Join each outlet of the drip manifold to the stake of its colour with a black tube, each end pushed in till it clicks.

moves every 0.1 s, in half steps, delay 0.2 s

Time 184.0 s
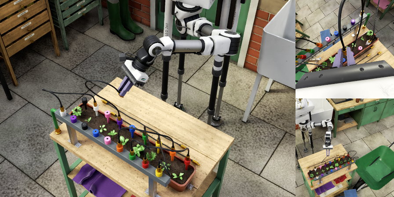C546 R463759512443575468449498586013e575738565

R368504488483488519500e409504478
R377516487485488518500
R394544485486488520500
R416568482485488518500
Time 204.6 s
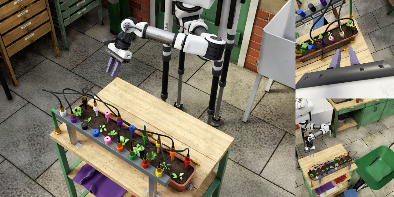C546 R459777557464588470436501577025e568743561

R592516440520546463500
R591518438515546462500
R591520438511548464500
R585536439508550470500
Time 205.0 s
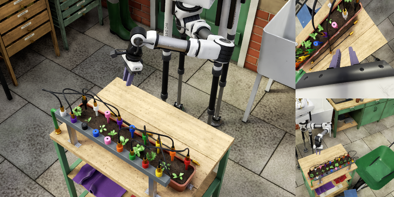C546 R478780545482598493465500594025e575746562

R570562446502552480500
R551590452500554488500
R538606457497554495500
R528602465499548498500
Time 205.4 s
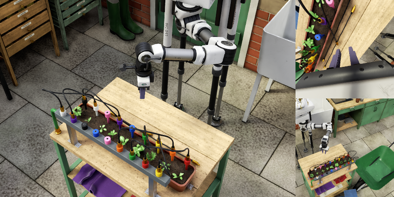C546 R493791534496600500500500600025e579752562

R520584475498538501500
R512554484498524501500
R505524493497512499500
R501506497
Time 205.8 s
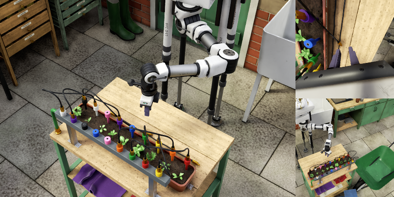C546 R497809529497600501527500596025e582762563

R500500500500500500500
hold
hold
R503522489501486502500
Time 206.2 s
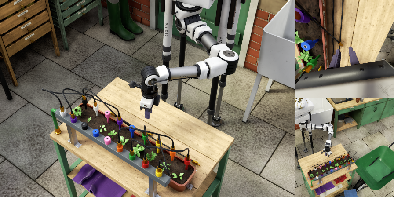C546 R498809528497600501529500596025e582762563

R507548480500474504500
R506578471502462508500
R504590470502460508500e507562505
R494584478501472506500e496554500
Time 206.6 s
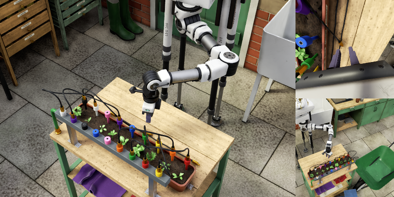C546 R499818525494600501513500599025e584767563

R484564488499488503500e486536496
R482540497
R488524500500498500500
hold
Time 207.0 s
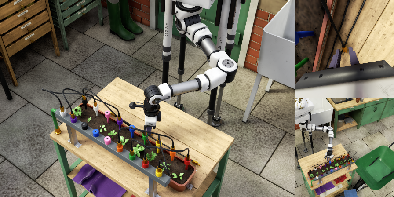C546 R496832522492600500501500600025e582775563

R498504501500500500500
hold
hold
hold
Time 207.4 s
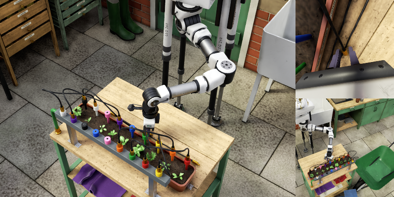C546 R496833522492600500500500600025e581776563

R500498500500500500475
hold
hold
hold
hold
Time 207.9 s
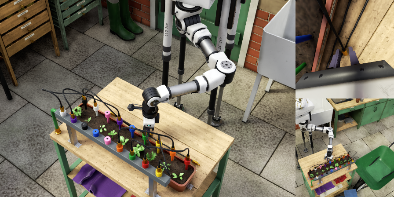C546 R496833522492600500500500600025e581776563

hold
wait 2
R504488500
R506472499
R505448501499498503500
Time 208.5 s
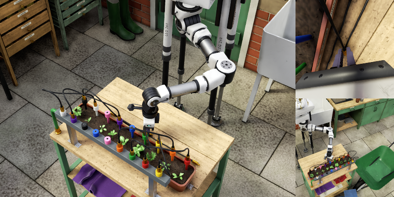C546 R496833522492600500500500600013e582775563

R503430505497496506500
R495404512495490515500
R485388518493486520500
R478376522492482526500
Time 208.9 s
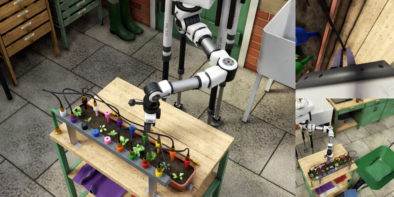C546 R497822523489599498498501600013e585770564

R474374522491482528500
R474372519491482528500e520474511
R471374517491482528500
R457384506491482528500
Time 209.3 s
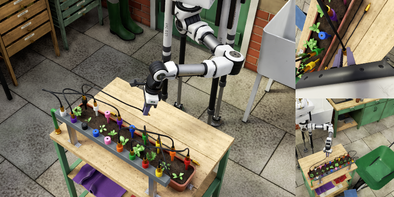C546 R492796527472595490485506599013e590763566

R438394492491480528500
R420404477491480528500
R408412465489480529500
R400430454489482529500
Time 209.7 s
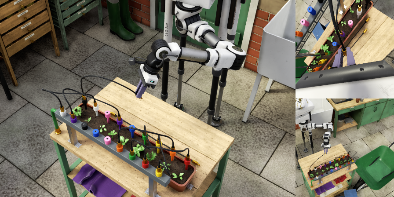C546 R482773527456587479470508595013e586756565

R393448446487482530500
R390472437489480529500
R387488431489480529500
R389502428489480529500
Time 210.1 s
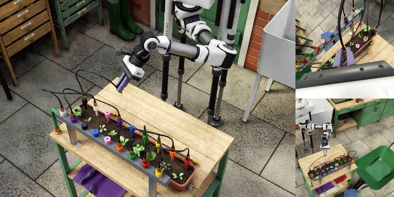C546 R461760517443575466457508590013e572753560

R394512432487480530500e425534481
R412542440488480528500
R433568451490482527500
R454574464491486521500
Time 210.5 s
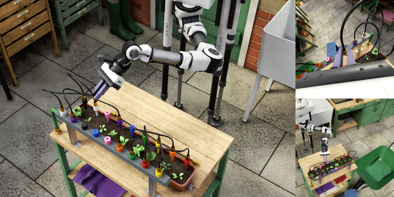C546 R440760504435560453443504582013e557759556

R470562476493490516500
R486538487496494509500
R495516496
hold
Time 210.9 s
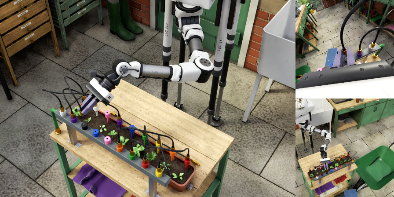C546 R431773497433549444436500577013e554769556

hold
hold
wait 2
R510516501498500501500
R519532501498500504500
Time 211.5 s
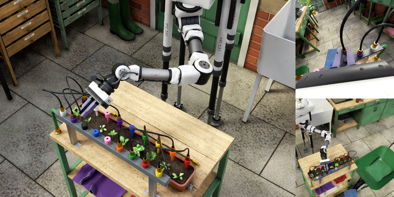C546 R430774497433548444435499576013e554769556

R514534496498500504500
R501522495
R494514494
R494512494
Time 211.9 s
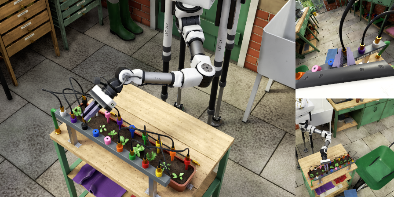C546 R433780496432546443436499576013e557774556

R497510495
R497512495
R497520495501498497500
R498526497502498496500
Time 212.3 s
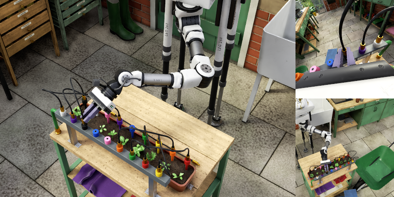C546 R432781496432546443436499577013e556775556

R498524497
R498522497
R498522497502500496500
hold
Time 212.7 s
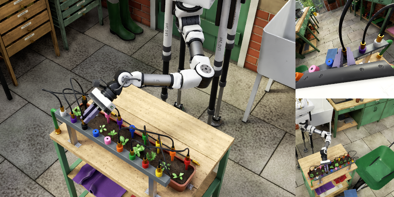C546 R432782496432546442435500576013e556776556

hold
R500528496506500494500
R500532496
R500536496
R500538496505498493500
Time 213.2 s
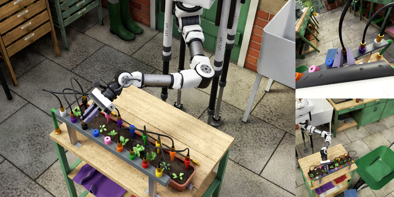C546 R432782496432546443436500577013e556776556

R500538496
R500534496
R500536496508500493500
R500538496
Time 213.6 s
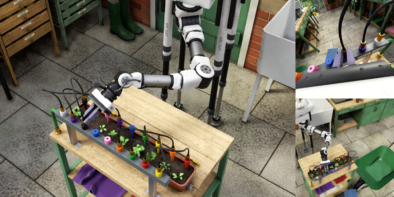C546 R432783496432546443436500576013e556777556

hold
R500540496507498492500
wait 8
R501530497506498494500
R501518497502500496500
R501512497502500499500
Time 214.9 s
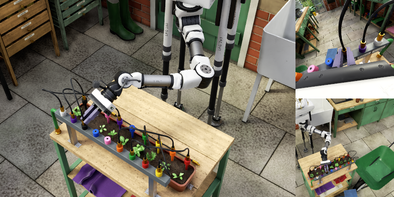C546 R432783496432546443436500576013e556777556

R501506497500500500500
R502504499
hold
R502504499500498500500
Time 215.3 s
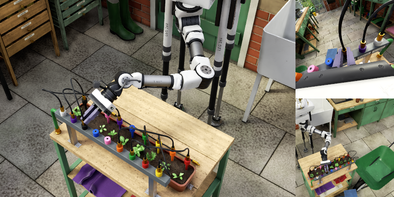C546 R432783496432546443436500577013e556777556

hold
hold
hold
R501504497500500500510
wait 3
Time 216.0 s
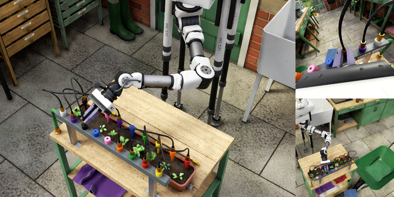C546 R432783496432546443436500576013e556777556

hold
hold
R505494504
R510486510
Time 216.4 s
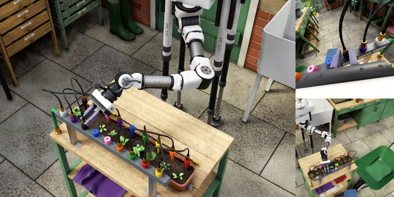C546 R432784496432546443435500576023e556777556

R521474513
R532462516501500497500
R548450512502500496500
R564440498505500493500
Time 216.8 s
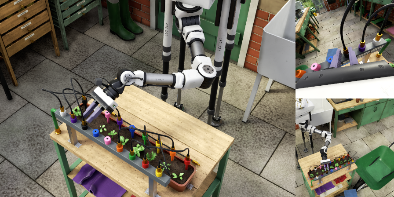C546 R436779498432546443435500576023e560775557

R579436494509500488500e551440508
R588436505515500482500
R589440527521498476500
R587450551525496472500
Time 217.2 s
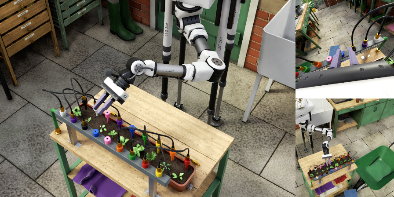C546 R451766498436554446435500576023e570764558

R577464569529488470500
R566484582530476469500
R554500589533466469500
R547508593532458472500
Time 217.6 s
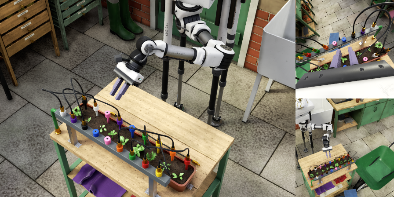C546 R467759511453575453429499570023e575749562

R539516588534456476500
R529524583534454478500
R511542572536452482500
R491562561536450486500
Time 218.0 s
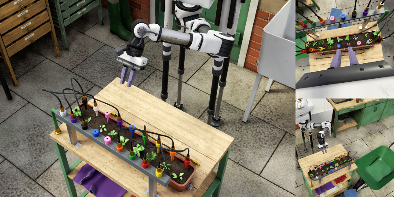C546 R476761529480590462412499547023e572737564

R475576553536448491500
R470582552537448492500
R468584553537446497500
R468586553537446500500
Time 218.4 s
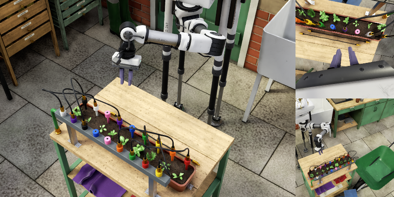C546 R472775540497598482401499512023e562738561

R467584551534444503500
R468584548534444506500
R467586540531444510500
R467590526528442512500e506574490
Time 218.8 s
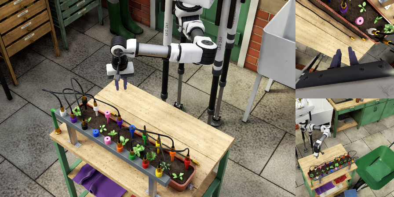C546 R466792551498600506404500473023e556747558

R465594511524440514500
R466600497522438515500
R469590490518442515500
R476572491514454513500
